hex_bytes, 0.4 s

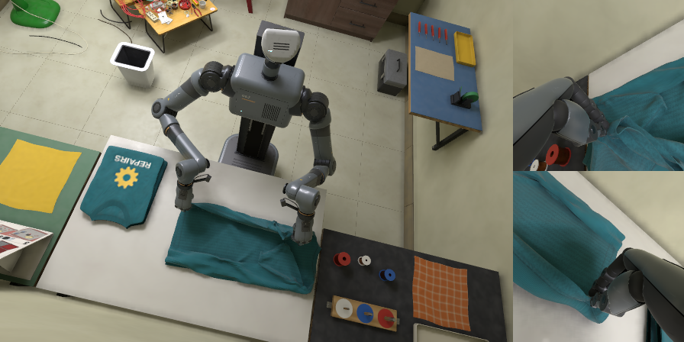R -141 1267 346, 3 100 9, -21 10 -97, 0, tips 15 40 124, 24 50 124, 6 51 126, -13 48 121. L 307 1150 192, 0 100 -3, -7 3 100, 0, tips 15 -40 123, 23 -45 123, 6 -51 126, -13 -47 121. Base. Camera 1324, 12 92 38, 99 -13 0

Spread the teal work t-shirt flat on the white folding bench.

8098718348DA7FD803FFF80080080080080080080080080080080080086C65A96970A8155D2FFF800800800800800800800800800800800800800800800
